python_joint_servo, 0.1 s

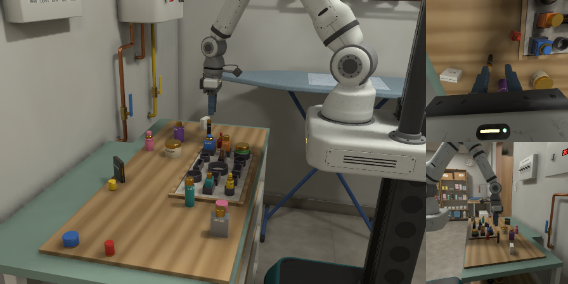R joints 18 33 119 1 28 -20, 497 -142 140, 0 1 -100, -2 100 1, 29. Torso joints 527. Base. Camera 237 1168 544, 18 -91 -37, -98 -20 2
arm.servo_j([0.315, 0.578, 2.070, 0.012, 0.490, -0.342])
arm.gripper.move(0.029)
torso.move(0.527)
base.move(0.000, 0.000, 0.000)

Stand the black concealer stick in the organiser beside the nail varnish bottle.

arm.servo_j([0.342, 0.626, 2.012, -0.001, 0.499, -0.333])
